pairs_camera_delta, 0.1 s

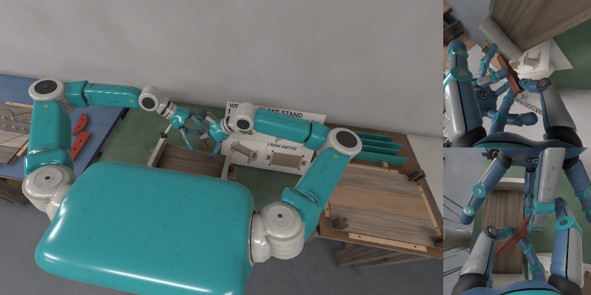R -68 -35 793, -67 29 68, 64 -23 73, 10, tips 0 -12 122, 75 0 122, 0 11 123, -75 0 122. L -83 -64 795, 74 48 47, -65 34 68, 5, tips 0 13 122, 92 0 112, 0 -5 123, -92 0 112. Base. Camera 878, 2 -57 -82

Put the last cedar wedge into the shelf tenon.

R: position x=+1 y=+0 z=+0 rotation rx=+0.0 ry=+0.0 rz=+0.0 grip=-10 thumb thumb_x=+0 thumb_y=+7 thumb_z=-3 index index_x=+0 index_y=+0 index_z=+0 middle middle_x=+0 middle_y=-10 middle_z=-4 ring ring_x=+0 ring_y=+0 ring_z=+0 | L: position x=+0 y=+0 z=+0 grip=-5 thumb thumb_x=+0 thumb_y=-24 thumb_z=-16 index index_x=-5 index_y=+0 index_z=+4 middle middle_x=+0 middle_y=+31 middle_z=-29 ring ring_x=+5 ring_y=+0 ring_z=+4 | base forward=+0 left=+0 turn_left=+0.0
